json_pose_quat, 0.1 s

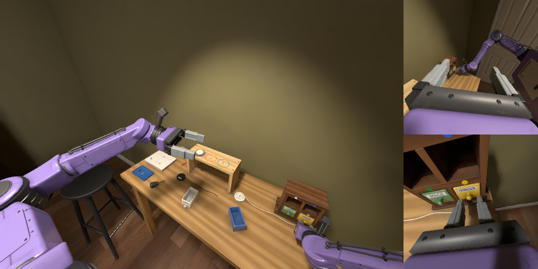R 632 -225 867, 81 -10 -58, -13 -99 0, 30. L 457 227 1267, 17 -98 -12, -98 -17 0, 94. Base. Camera 131 41 1521, 78 40 -49, 45 -89 0
{"right": {"position": [0.632, -0.225, 0.867], "rotation": [0.028, 0.887, -0.056, 0.457], "gripper": 0.030}, "left": {"position": [0.457, 0.227, 1.267], "rotation": [0.427, 0.573, -0.480, 0.509], "gripper": 0.094}, "base": [0.000, 0.000, 0.000]}

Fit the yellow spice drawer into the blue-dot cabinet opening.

{"right": {"position": [0.642, -0.225, 0.866], "rotation": [0.028, 0.888, -0.056, 0.455]}, "left": {"position": [0.456, 0.226, 1.267]}}
